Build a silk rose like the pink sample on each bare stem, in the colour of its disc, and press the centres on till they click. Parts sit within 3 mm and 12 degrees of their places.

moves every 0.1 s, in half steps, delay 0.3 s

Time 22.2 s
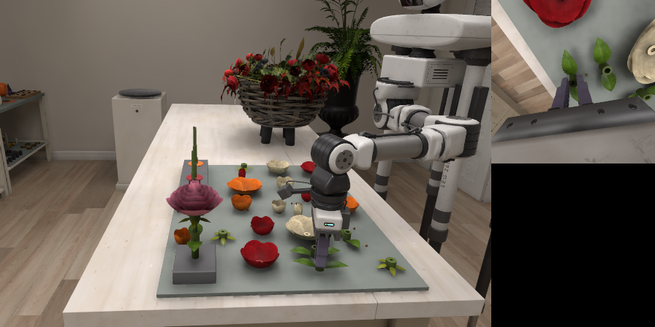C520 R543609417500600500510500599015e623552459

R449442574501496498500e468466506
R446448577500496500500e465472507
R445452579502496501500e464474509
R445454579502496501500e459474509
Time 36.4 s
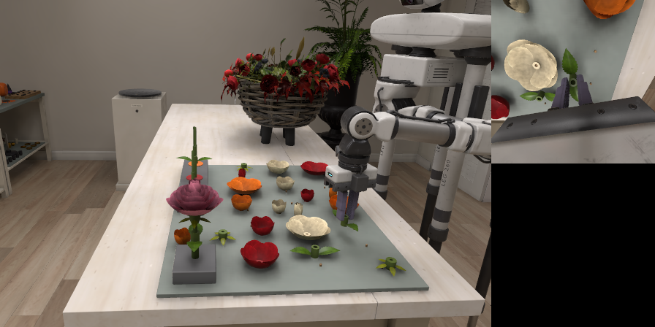C520 R561599456500600499592500538016e651553463

R434456571503474500500e429460493
R433458572501474498500
R431460574500476500500
R433464575502476501500e419464506
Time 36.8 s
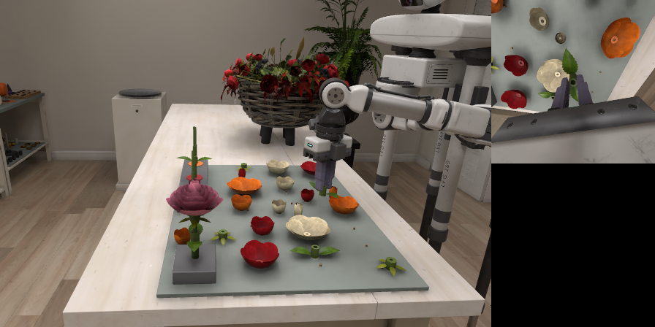C520 R548588471500600500583500556016e636544461

R433468575502474501500e417460512
R430468575500474500500e414462516
R429470577500474500500e413466521
R429472577500474500500e414466526
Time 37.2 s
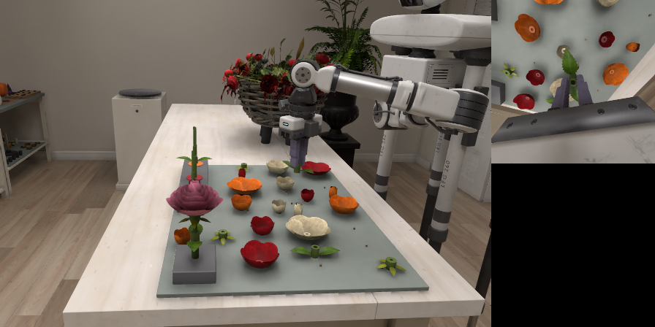C520 R535581485501600500573500568016e618536462

R430472575502474501500e415468532
R430474575502474501500e417472536
R429476577500474500500e415474542
R429476577500474500500e415474549
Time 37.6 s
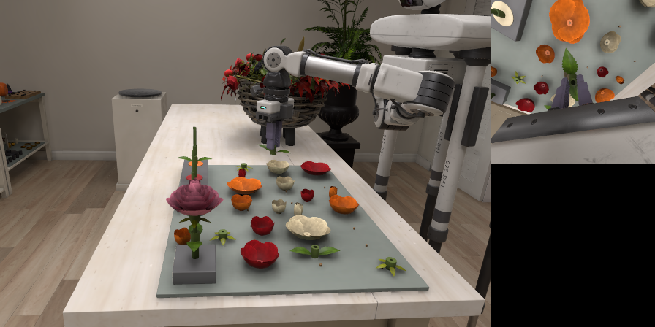C520 R517573503501600500556500583016e599528467

R429478577499476502500e420478553
R429480577499476502500e417498553
R428480579502474501500e413512555
R429482577502474501500
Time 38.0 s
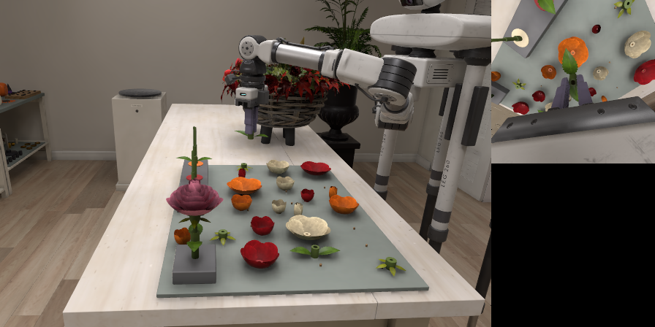C520 R504569517501600500541500591016e580523477

R429484577500474500500
R428486579500476500500
R428488579499476502500e434494588
R429490577499474502500e439494594
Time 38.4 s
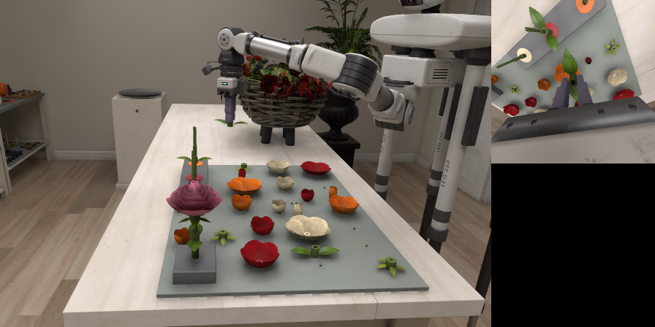C520 R487564536501600500521500598016e562524491

R429492577499474502500e445502599
R433498572500476503500e448508598
R444508560500480503500
R458514544500486500500
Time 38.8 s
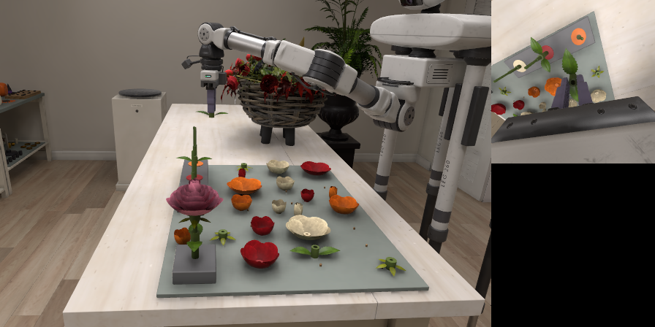C520 R473562551501600500504500600016e548523512

R476522522500492500500
R491526509
R498518499
hold
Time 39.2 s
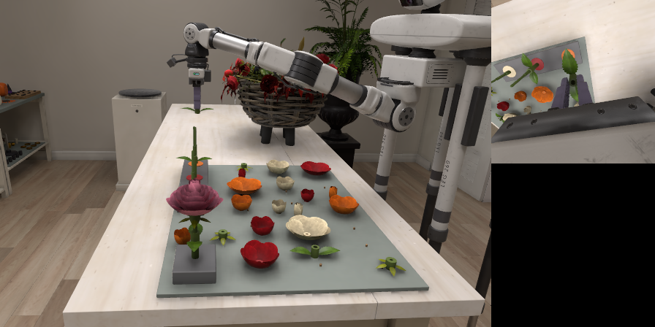C520 R462564563501600500490500600016e541527526

hold
hold
R501504486
R503508475
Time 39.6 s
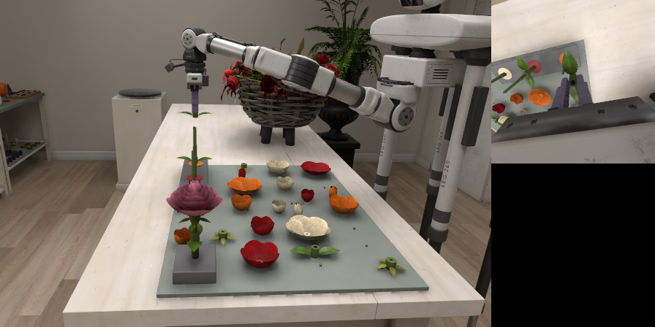C520 R462567563501600500490500600016e541528525

R505516469
R504524474
R503526482
R499524494e503504490
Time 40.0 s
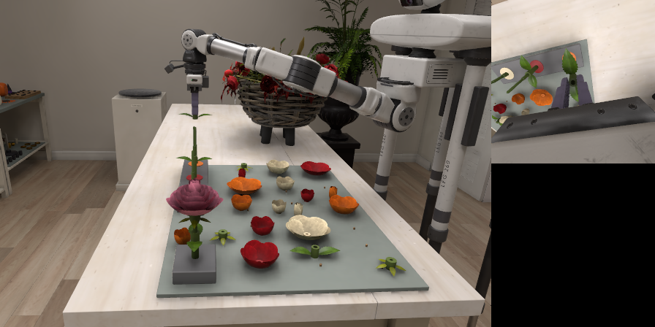C520 R462569558500600500490500600016e542529521

R500520500
R502522501
R500534500
R498548499
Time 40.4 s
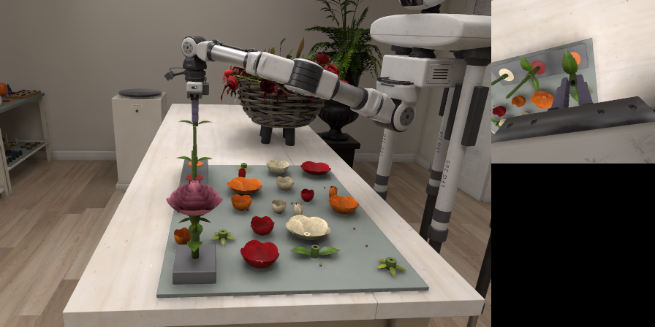C520 R462574557501600500490500600016e543530518

R500554500
R500552500
R500536500e499512494
R500518500e502502497
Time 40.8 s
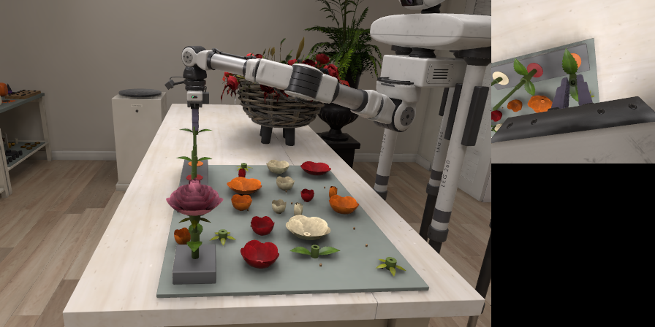C520 R462583557501600500490500600016e542535515

R502506501
hold
hold
hold
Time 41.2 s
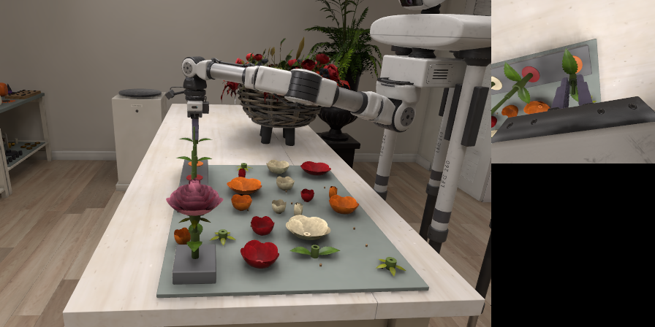C520 R463588557501600500490500600016e542536515

R500502500
R500504500
R497506500
R497506500
R497506500
R497506500
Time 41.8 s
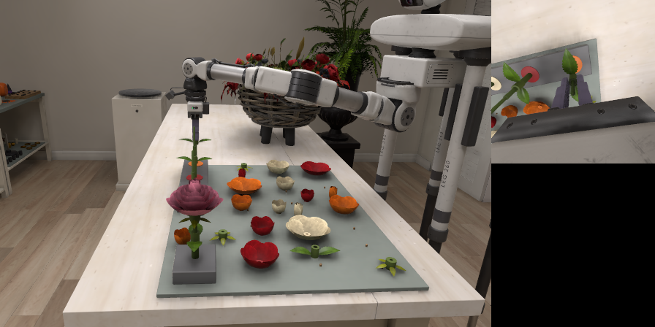C520 R463589557500600500490500600016e542537515

R500510500
R502514501
R502522501
R500528500
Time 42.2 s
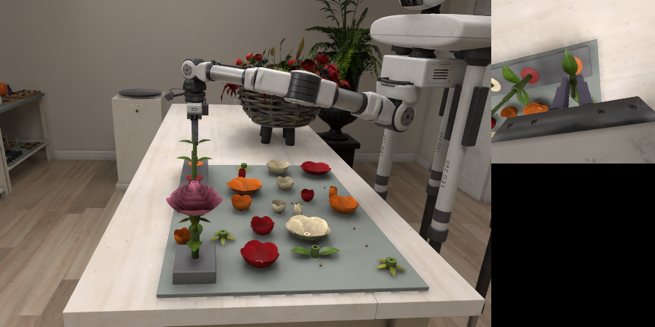C520 R462590557501600500490500600016e542538515

R500532500
R500530500
R500520500
R500510500
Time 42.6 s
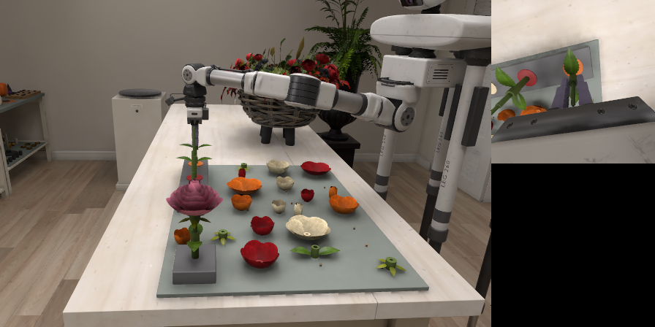C520 R462596557500600500490500600016e541541514

hold
hold
hold
R500500500500490500500e502492501
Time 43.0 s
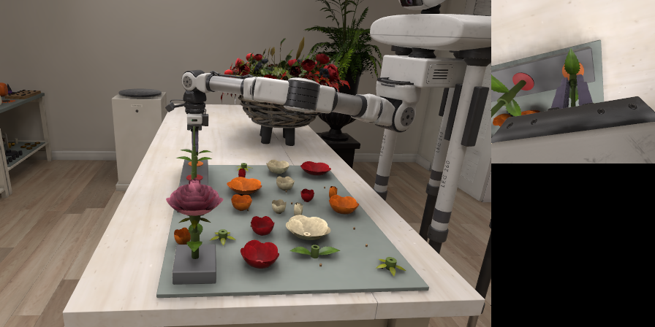C520 R462599557500600500490500600016e541542513

R500500500500482500500
R500498500500480500500
R500500500500482500500
R500500500500488500500
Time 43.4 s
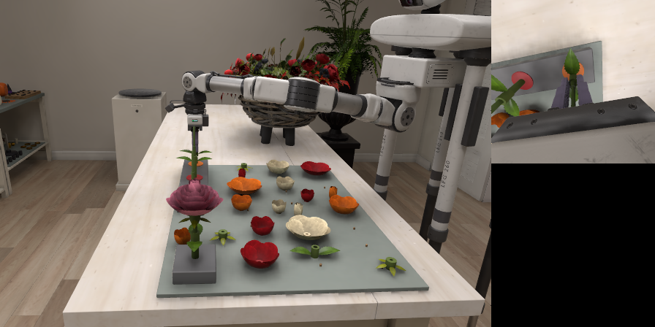C520 R462599557500600500482500598016e541541513

hold
hold
R500500500500500500509
hold
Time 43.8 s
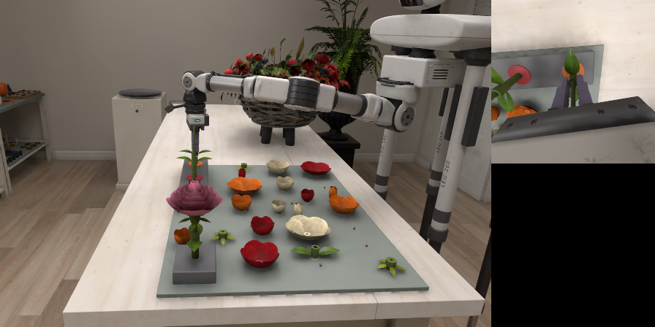C520 R462599557500600500475500597016e541541513

hold
hold
hold
hold
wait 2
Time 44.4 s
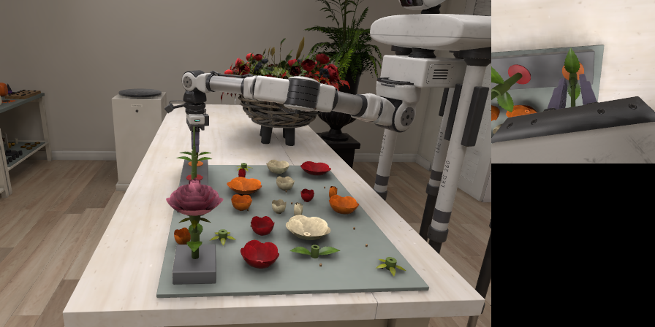C520 R462599557500600500475500597025e541541513

R500482500
R500460500
R500434500
R500416500e507458515
R504404495500502500500e509450514
R509404487500502500503e514454505
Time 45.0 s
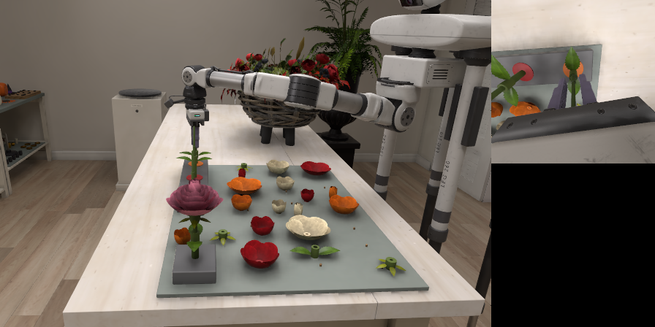C520 R462588557500600500475500597025e542538514

R524416463500502500500e524460478
R539436439500504500500e537464450
R549458422e549472429
R555476414500504500500e555480421
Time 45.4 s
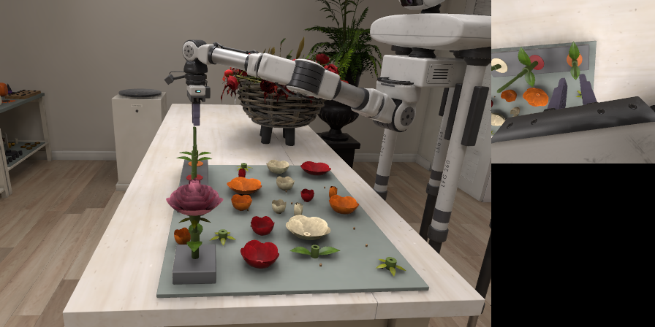C520 R466569551500600500476500597028e545528514

R558490411e559488419
R558500411501502498500e564494423
R559508409501504498500e565498428
R559512409e567502432
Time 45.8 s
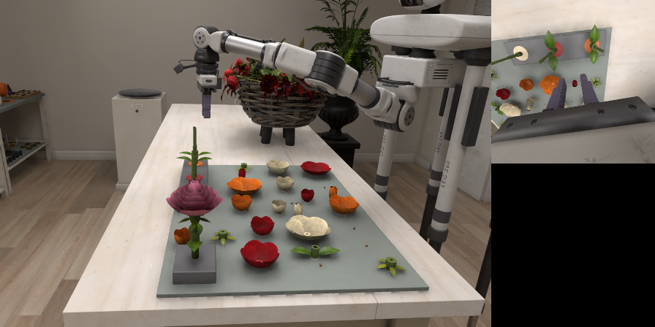C520 R476565536500600500479500598028e557523498

R558516411500504500500e566506437
R556520412e567510442
R558524411498504499500e568512448
R558524411e570514452
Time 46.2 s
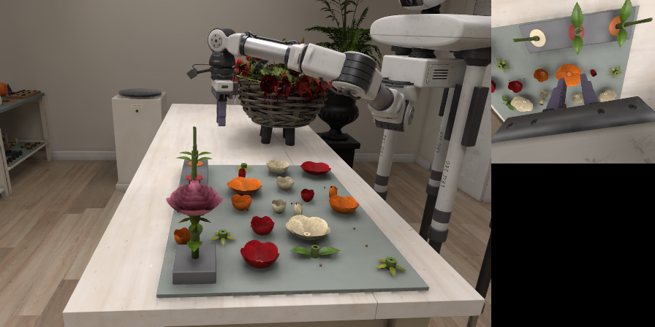C520 R490568514500600500482500598028e572524483

R556526412501504498500e569516456
R555530414501504498500e568518461
R555532414e568518465
R555532414498502499500e567520469
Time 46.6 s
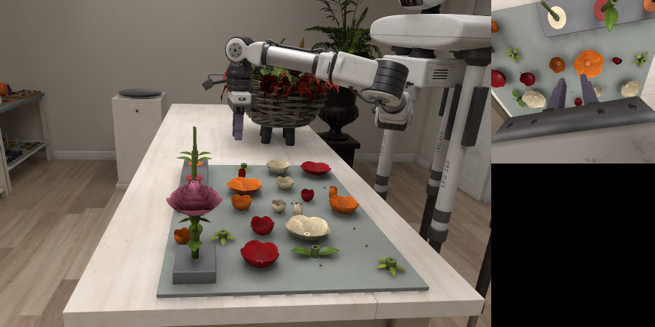C520 R503573495500600501484499599028e587527472

R556532412498504499500e569520473
R555534414500504500500e566522477
R555538414500504500500
R554538416
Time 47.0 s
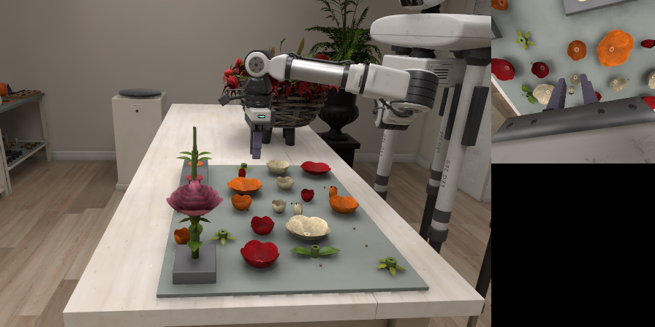C520 R515580476500600500487500599028e602531465

R554540416500504500500e555528486
R553540417e554522490
R553542417498502499500e550524492
R554546418498504499500e545526493
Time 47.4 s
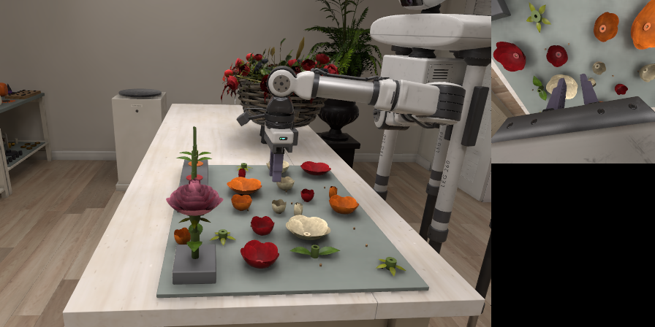C520 R525588460500600501489499599028e616537461

R552550419e544530495
R549550422500504500500e535528496
R542548436
R533546452
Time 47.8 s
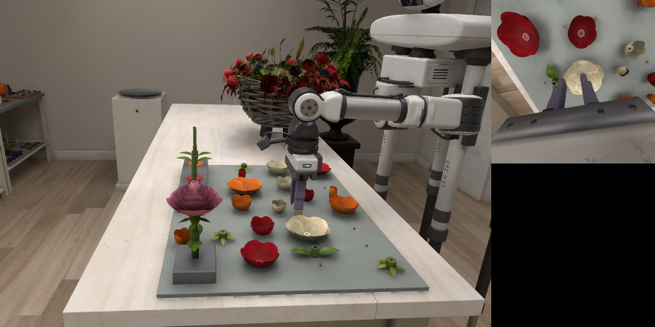C520 R538599441500600501492499600028e626543460

R517540473
R507532490
R501518498498502499500
hold
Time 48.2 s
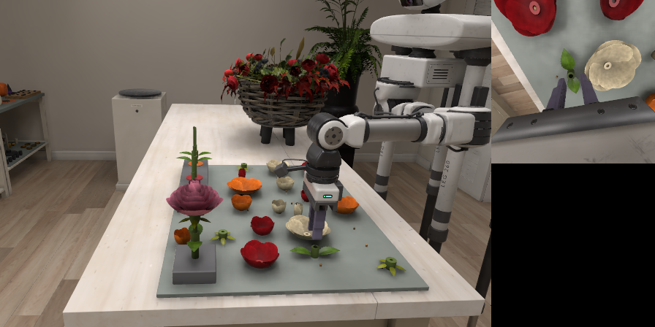C520 R544608432500600501493499600028e630549459

hold
hold
R499508502
R499516502
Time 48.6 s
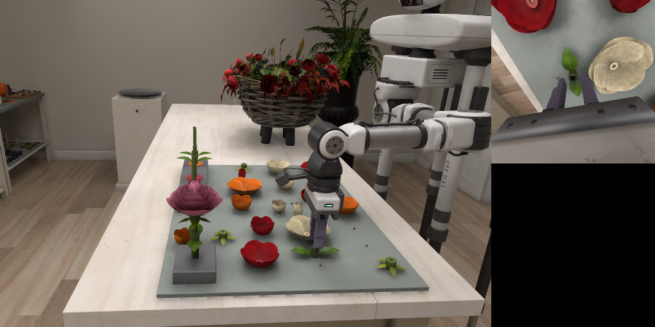C520 R544610432501600500494500600028e630550459

R499520502
R500518500
R500512500
R500506500
R500504500
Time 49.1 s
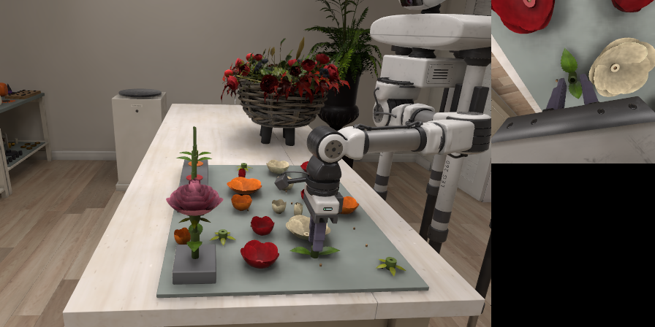C520 R544613432501600500494500600028e630552459

hold
R500500500500500500497
R500498500500500500496
hold
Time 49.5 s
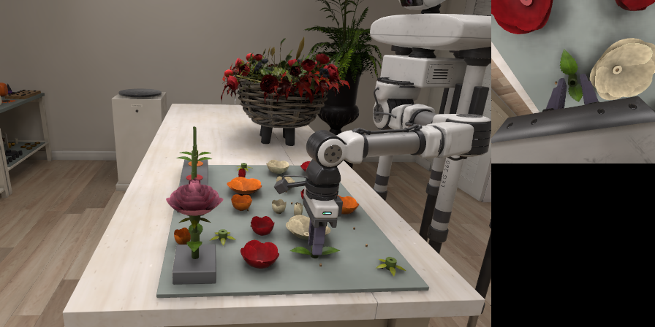C520 R544614432501600500494500600028e630553459

hold
R500500500500500500497
hold
R500500500500500500497
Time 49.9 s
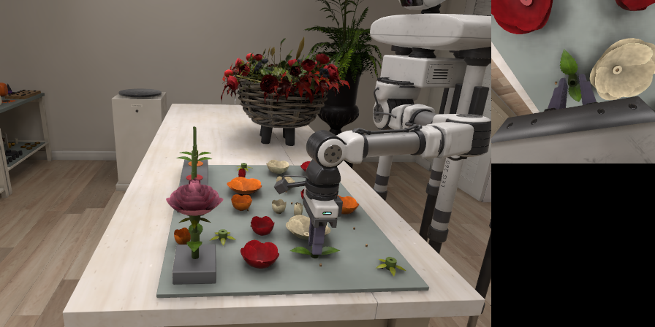C520 R544614432501600500494500600024e630553459

hold
R500500500500500500497
hold
hold
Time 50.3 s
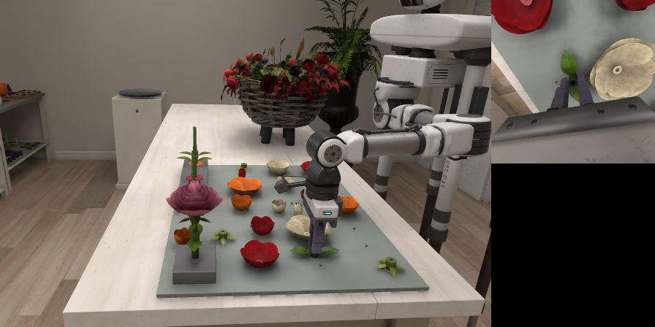C520 R544614432501600500493500600017e630553459

R500500500500500500496
R500500500500500500490
hold
R500502500500500500503
hold
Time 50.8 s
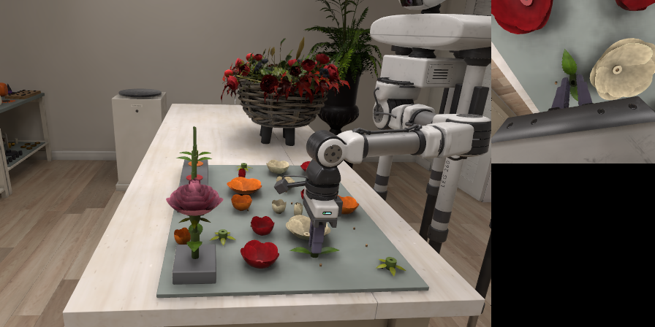C520 R544614432501600500493500600012e630553459

hold
R500500500
hold
hold
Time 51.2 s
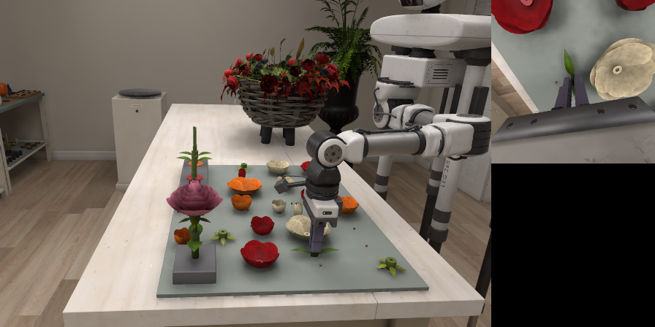C520 R544614432501600500493500600009e630553459

hold
hold
hold
hold
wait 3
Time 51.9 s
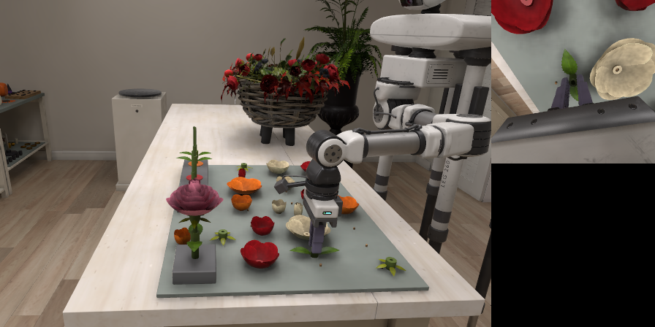C520 R544614432501600500493500600015e630553459

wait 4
R498484499
R492464497
R478442499
R463426503e463462503
R447422516500498500500e449458505
R436424527e443462508
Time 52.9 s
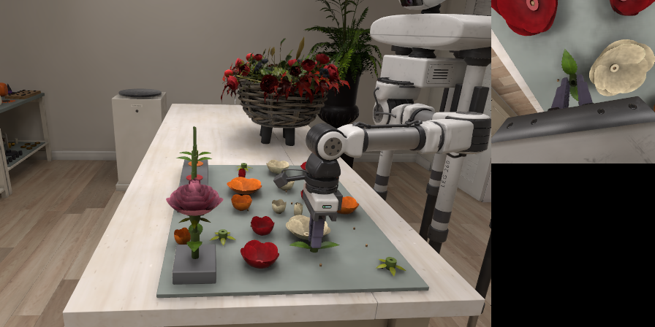C520 R542607432501600500494500600015e628550459

R429432540e436466510
R427436546e433468513
R425442552e431470517
R423446555e429472520
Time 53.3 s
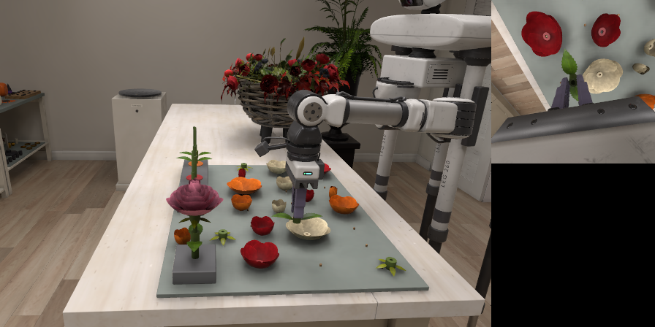C520 R527589439501600500493500600015e616541460

R422452559500498500500e428476524
R422456562e427478529
R424460563e428480531
R424460563e427482536
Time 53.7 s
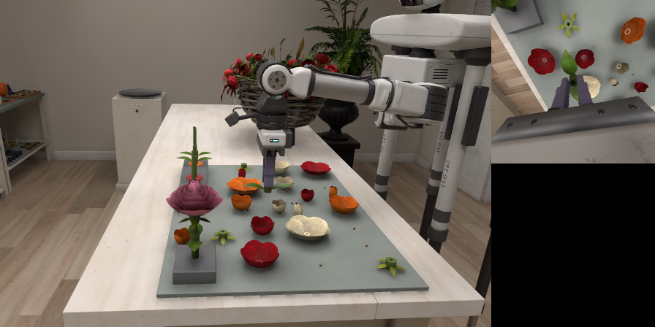C520 R512579449501600500492500600015e600535464

R425464566e426484540
R425466569500498500500e424486546
R425468572e425486552
R426472575e428488559
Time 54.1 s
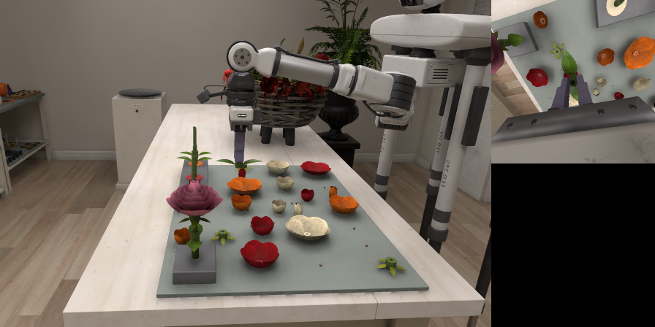C520 R494569465501600500492500600015e583531472

R427476576
R429480577
R435486579499498502500
R442494579
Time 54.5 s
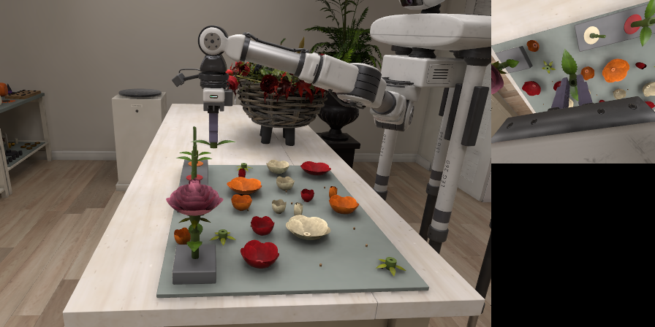C520 R478563481501600500491500600015e566529485

R462506569e468500541
R482516551
R497520528
R501522513
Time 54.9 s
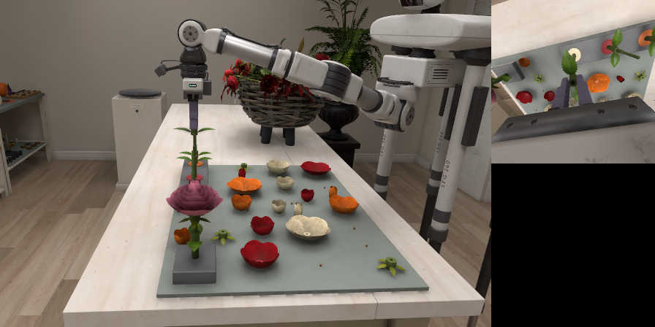C520 R468563495501600500490500600015e555529497

R500516503
hold
hold
hold
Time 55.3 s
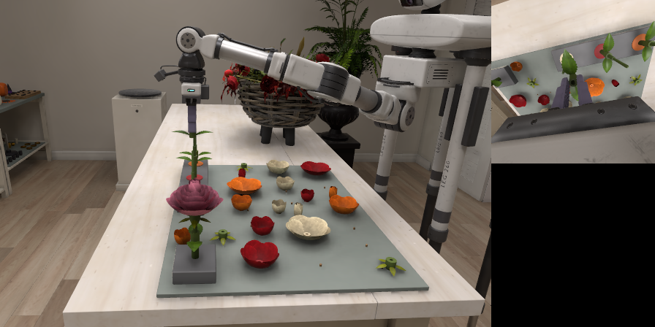C520 R467567499500600500490500600015e555531496

R500500493
R502504484
R504508478
R504510474
R504512478
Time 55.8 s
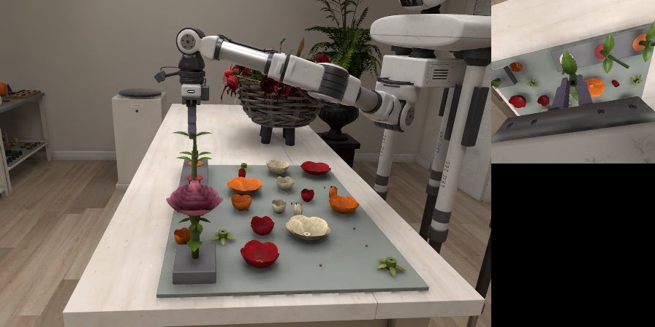C520 R468567498500600500490500600015e555531495

R503516482
R501520491
R500522497
R500522500
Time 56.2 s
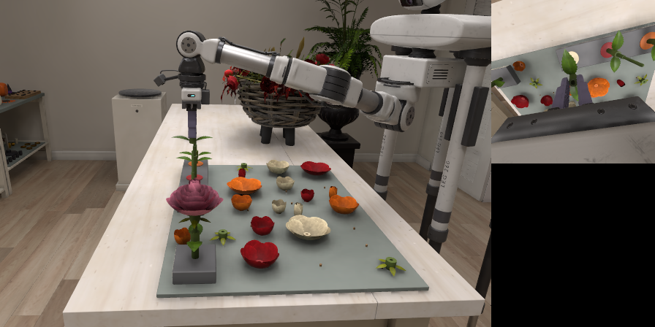C520 R468570493500600500490500600015e556533493

R500522500
R500534500e504508491
R500546500
R500554500
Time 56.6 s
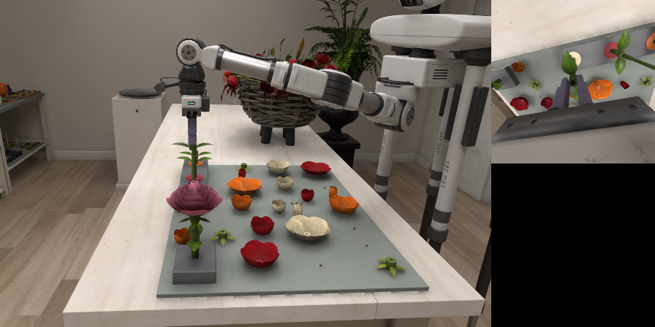C520 R469575492500600500490500600015e557535491

R500552500
R500538500
R500518500
R500506500
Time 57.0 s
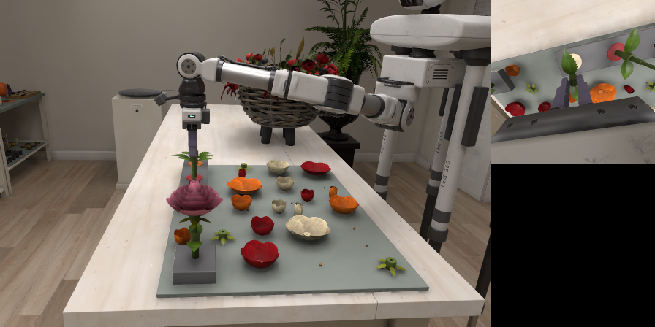C520 R468584492500600500490500599015e558539489

hold
hold
R502502501
R502504501
